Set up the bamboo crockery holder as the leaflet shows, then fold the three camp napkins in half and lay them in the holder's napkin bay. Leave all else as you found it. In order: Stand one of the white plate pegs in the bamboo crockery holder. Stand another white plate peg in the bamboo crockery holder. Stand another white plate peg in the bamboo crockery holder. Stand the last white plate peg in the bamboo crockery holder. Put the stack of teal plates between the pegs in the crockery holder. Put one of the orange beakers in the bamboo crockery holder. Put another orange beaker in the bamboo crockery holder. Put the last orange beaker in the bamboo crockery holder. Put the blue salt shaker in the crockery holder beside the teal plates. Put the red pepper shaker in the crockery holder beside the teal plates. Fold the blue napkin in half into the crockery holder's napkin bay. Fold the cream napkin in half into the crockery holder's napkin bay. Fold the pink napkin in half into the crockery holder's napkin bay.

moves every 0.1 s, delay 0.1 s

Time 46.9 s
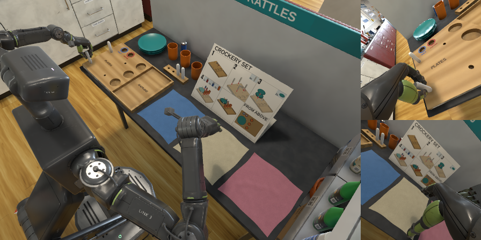C554 R526684364500600500563500578096t515488623i521606624m504606625r487607622l472604602e514666275 L369716515500600500431500427010t516467624i524444626m507442625r490457556l478458551e310643440

L500504499
L501503499
L501503499
L501504500
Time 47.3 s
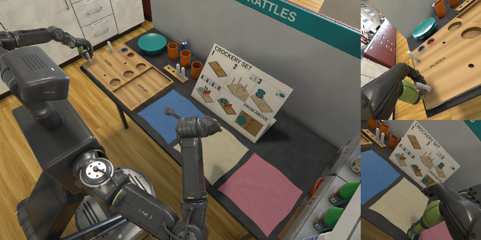C554 R526684364500600500563500578096t515488623i521606624m504606625r487607622l472604602e514666275 L369718515500600500431500427010t516467624i523443625m506442624r490457556l478458551e310644441

L500504500
L500505499
L500499500
L500499500
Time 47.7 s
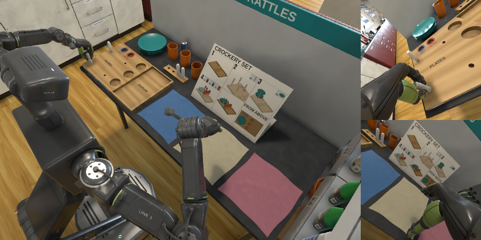C554 R526684364500600500563500578096t515488623i521606624m504606625r487607622l472604602e514666275 L369719515500600500431500427009t516467624i523444625m506442624r490457556l478458551e310644441

Lt501484494i498511496m500505498
hold
hold
hold
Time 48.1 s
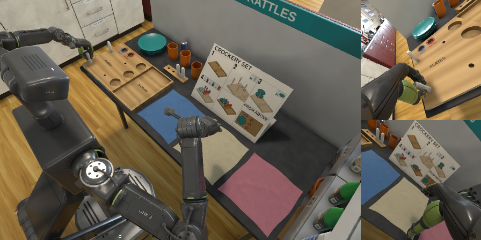C554 R526684364500600500563500578096t515488623i521606624m504606625r487607622l472604602e514666275 L369718515500600500431500427009t515467624i523444625m506442624r490457556l478458551e310644441

hold
L500502499
L500504499
L500505499500500500500
L500506500
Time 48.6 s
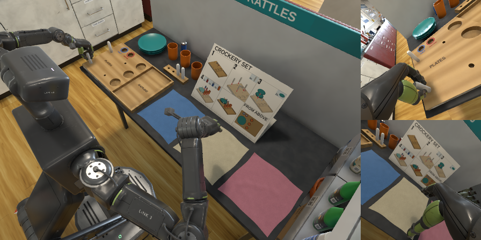C554 R526684364500600500563500578096t515488623i521606624m504606625r487607622l472604602e514666275 L369719515500600501431501427009t515467624i523444625m506442624r490457556l478458551e310644441

hold
L499507499
L499508499
hold
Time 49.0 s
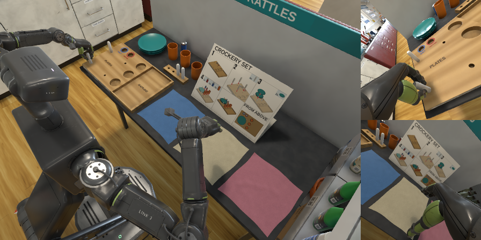C554 R526684364500600500563500578096t515488623i521606624m504606625r487607622l472604602e514666275 L369719515501600501431501427009t515467624i523444625m506442624r490457556l478458551e310644441

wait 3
L500502500
L499504500
L499503500
L500502499
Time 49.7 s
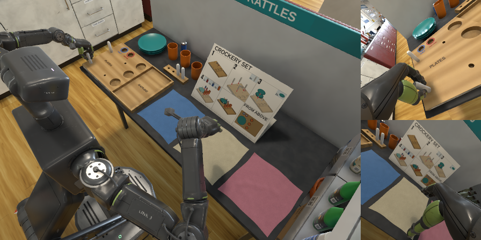C554 R526684364500600500563500578096t515488623i521606624m504606625r487607622l472604602e514666275 L369719515500600501431501427009t515467624i523444625m506442624r490457556l478458551e310644441

L500500499
L500499499
L500497500t501484495
L500496500
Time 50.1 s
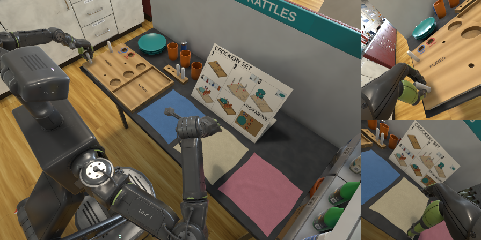C554 R526684364500600500563500578096t515488623i521606624m504606625r487607622l472604602e514666275 L369719515500600500431500427009t515467624i523444625m506442624r490457556l478458551e310644441

hold
hold
hold
hold
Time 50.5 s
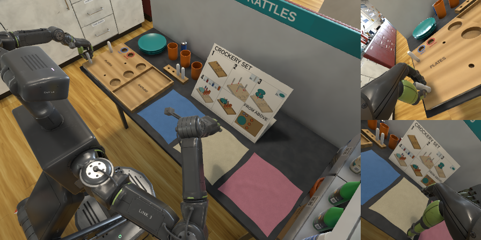C554 R526684365500600500563500578096t515488623i521606624m504606625r487607622l472604602e514666275 L369718515500600500431500427009t514467624i523444625m506442624r490457556l478458551e310644441

hold
L500500499
L500501499
L500501500
L501502500
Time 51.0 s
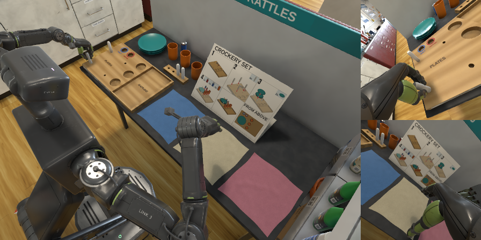C554 R526684364500600500563500578096t515488623i521606624m504606625r487607622l472604602e514666275 L369718515500600500431500427009t514467624i523444625m506442624r490457556l478458551e310644441

hold
hold
hold
Lt501492498i499506498m500503499
Lt500501500i500501500m500501500
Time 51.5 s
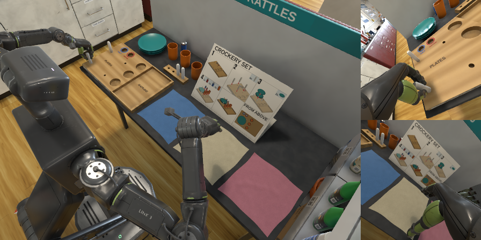C554 R526684364500600500563500578096t515488623i521606624m504606625r487607622l472604602e514666275 L369719515500600500431500427009t514467624i523444625m506442624r490457556l478458551e310644441

Lt500502500i500498500m500498500
Lt500504500i500496500m500495500
Lt500510500i501486500m500488500r500501502l500501501
Lt501515500i500481500m500483500r500503503l501502505
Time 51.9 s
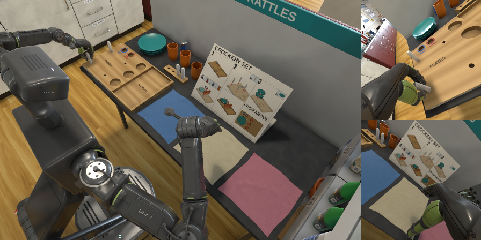C554 R526684364500600500563500578096t515488623i521606624m504606625r487607622l472604602e514666275 L369719515500600500431500427016t514471624i524441625m506439625r490457556l478458551e310644441

Lt501509500i500485500m500488501r500501505l500501504
Li499493500r500501503l501502504
Li500499500r500499505l500501505
Lr500501505
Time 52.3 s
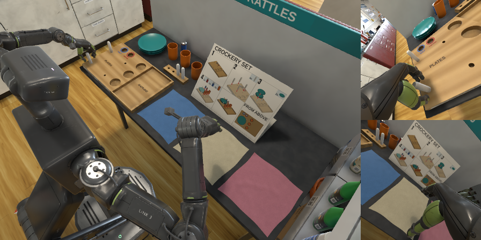C554 R526684364500600500563500578096t515488623i521606624m504606625r487607622l472604602e514666275 L369719515500600500431500427042t515482624i523425625m506424625r490459561l478461556e310644441

hold
Lr500500502
Lr500500501
hold
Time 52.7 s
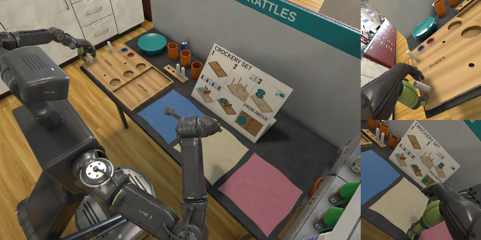C554 R526684364500600500563500578096t515488623i521606624m504606625r487607622l472604602e514666275 L369719515500600500431500427042t515482624i524425625m506424626r490459565l478461559e310644441

hold
L500497499
L500489499
L501479499
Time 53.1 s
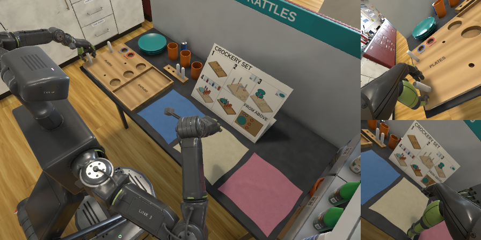C554 R526684365500600500563500578096t515488623i521606624m504606625r487607622l472604602e514666275 L369718515500600500431500427042t515482624i524425625m506424626r490460566l478461559e310643440

L501467499
L503459499
L513460497
L526468495
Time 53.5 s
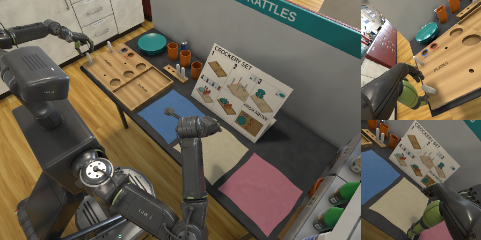C554 R526684364500600500563500578096t515488623i521606624m504606625r487607622l472604602e514666275 L369706515500600500431500427042t515482624i524425625m506424626r490460566l478461559e309641438

L536479493
L543486492
L545491492500499500500
L545494492
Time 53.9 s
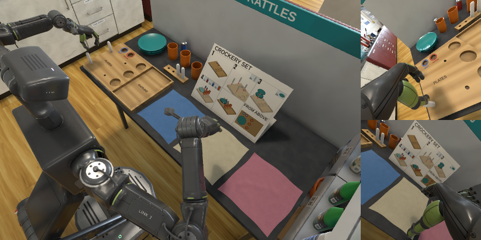C554 R526684364500600500563500578096t515488623i521606624m504606625r487607622l472604602e514666275 L383696513500600500431500427042t515482624i524425625m506424626r490460566l478461559e312641442

L544496491500499500500
L542497491
L534497493501500500500e522565531
L522498496e525578526
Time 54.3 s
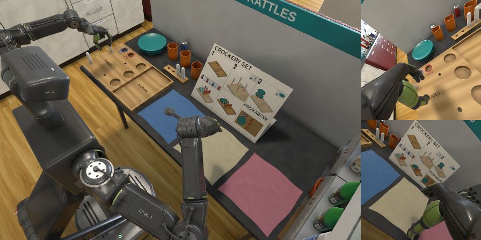C554 R526685364500600500563500578096t515488623i521606624m504606625r487607622l472604602e514666275 L404694509499600500433499426042t515482624i524425625m506424626r490460566l478461559e322659457

L516498498500499499500e527561518
L516497497
L517498496
L521499495
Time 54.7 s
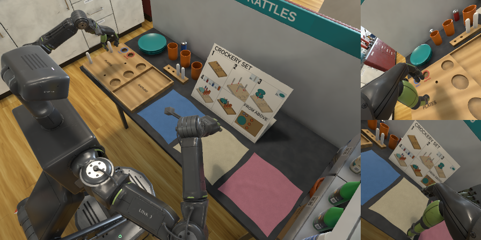C554 R526684365500600500563500578096t515488623i521606624m504606625r487607622l472604602e514666275 L410694508501600500434500425042t515482624i524425625m506424626r490460566l478461559e330676462

L532499493
L541499492500499500500
L546499492
L546499491
